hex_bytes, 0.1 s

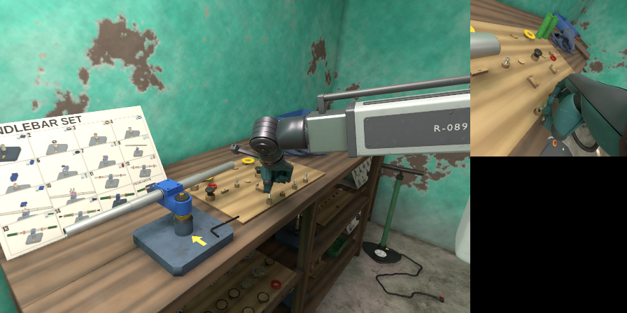R 111 382 718, 0 100 0, 45 0 89, 0, tips 18 38 104, 20 54 103, 7 32 70, -8 29 65, -17 31 57. Base. Camera 433, 1 36 93, 100 -2 0

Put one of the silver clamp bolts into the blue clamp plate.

8207CE74D8367DB7AFFFF800800800800800800800800800800800800800800800800800800
